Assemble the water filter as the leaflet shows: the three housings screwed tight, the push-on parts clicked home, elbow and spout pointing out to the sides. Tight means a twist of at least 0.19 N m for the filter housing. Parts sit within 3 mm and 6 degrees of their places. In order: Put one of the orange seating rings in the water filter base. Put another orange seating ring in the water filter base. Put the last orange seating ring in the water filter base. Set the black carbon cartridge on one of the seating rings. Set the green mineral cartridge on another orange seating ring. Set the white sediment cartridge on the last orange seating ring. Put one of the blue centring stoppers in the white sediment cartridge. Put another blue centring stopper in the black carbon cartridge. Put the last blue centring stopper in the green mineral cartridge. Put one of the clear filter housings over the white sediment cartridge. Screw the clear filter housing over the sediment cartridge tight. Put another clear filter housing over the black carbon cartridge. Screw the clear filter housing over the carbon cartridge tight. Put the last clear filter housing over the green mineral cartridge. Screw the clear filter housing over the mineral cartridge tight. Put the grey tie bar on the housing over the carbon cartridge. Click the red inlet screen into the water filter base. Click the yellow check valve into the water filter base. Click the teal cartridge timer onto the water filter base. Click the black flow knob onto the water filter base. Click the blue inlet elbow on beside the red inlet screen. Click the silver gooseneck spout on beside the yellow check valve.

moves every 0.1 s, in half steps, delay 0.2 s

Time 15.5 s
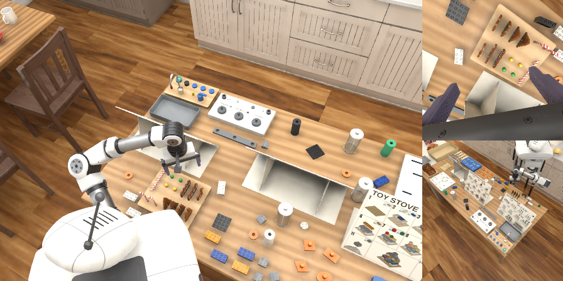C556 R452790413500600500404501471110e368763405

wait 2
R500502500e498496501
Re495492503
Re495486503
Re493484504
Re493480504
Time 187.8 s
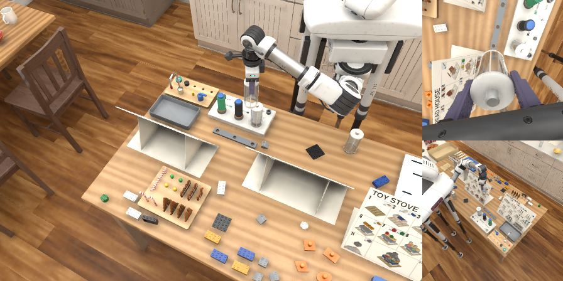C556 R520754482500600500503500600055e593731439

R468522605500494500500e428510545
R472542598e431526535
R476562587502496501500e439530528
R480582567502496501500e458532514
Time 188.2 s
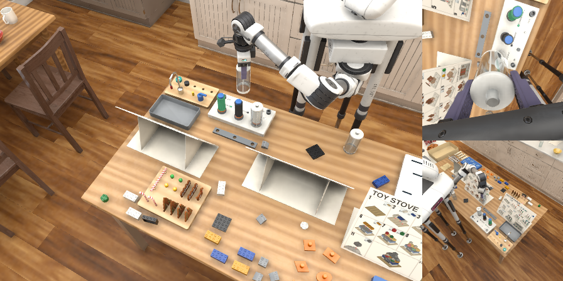C556 R513759506500600500498500600055e574733450

R485596548e469534505
R492604527500498500500e480540492
R496602513e486542485
R499584504
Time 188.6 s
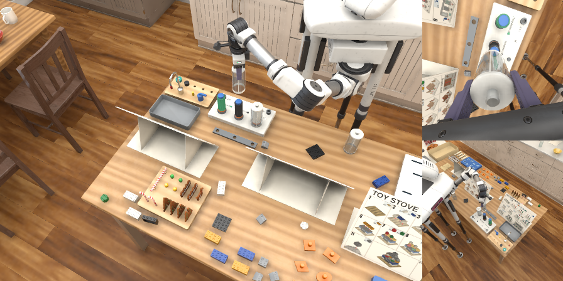C556 R509778517500600500496500600055e567740451

R500562500
R500532500
R500510500
hold
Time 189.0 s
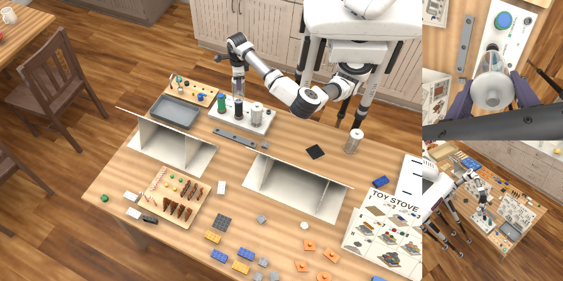C556 R509791518500600500496500600055e565746449

hold
R500510500
R501524498
R501540498
R500550500
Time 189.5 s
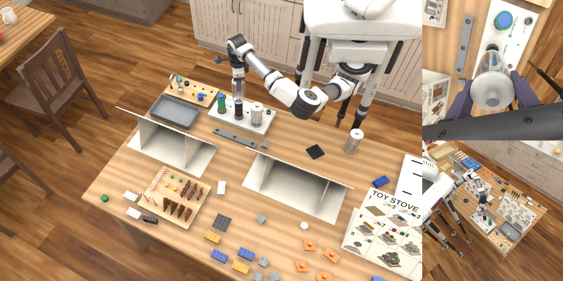C556 R509793518500600500496500600055e565746449

R500556500
R500556500
R501556498
R500556500
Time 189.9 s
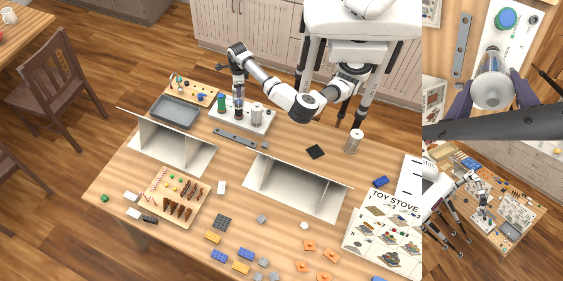C556 R509805518500600500496500600055e564752447

R500552500
R500544500
R500534500
R500524500
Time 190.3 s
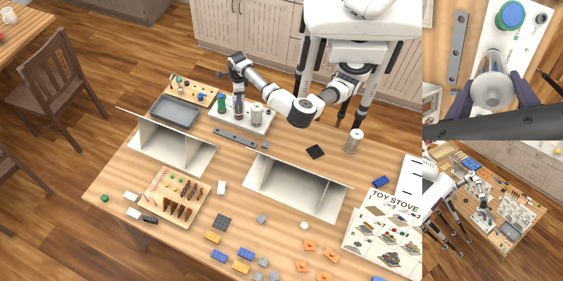C556 R509816518500600500496500600055e563756446

R500512500
hold
hold
R499508502
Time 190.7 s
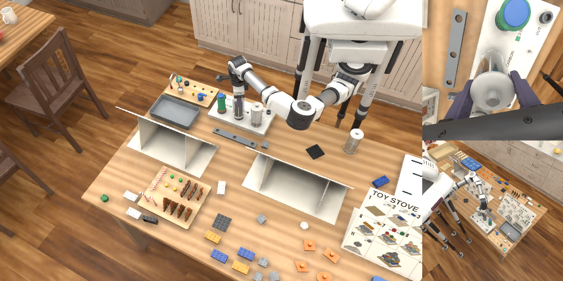C556 R509819518500600500496500600055e563758445

R499516502
R501520502
R500518500
R500512500
hold
